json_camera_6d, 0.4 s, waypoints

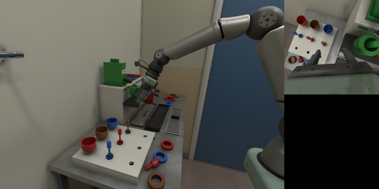R -18 16 683, -49 84 24, -11 -33 94, 75. Base. Camera 437, 3 -95 -31
{"arm": {"position": [-0.018, 0.016, 0.683], "rotation": [-0.867, -0.431, -0.249, -0.107, -0.328, 0.939], "gripper": 0.075}, "base": [0.000, 0.000, 0.000]}

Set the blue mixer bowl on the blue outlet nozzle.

{"arm": {"position": [-0.149, 0.110, 0.686], "rotation": [-0.914, -0.384, -0.130, -0.004, -0.312, 0.950], "gripper": 0.075}, "base": [0.000, 0.000, 0.000]}
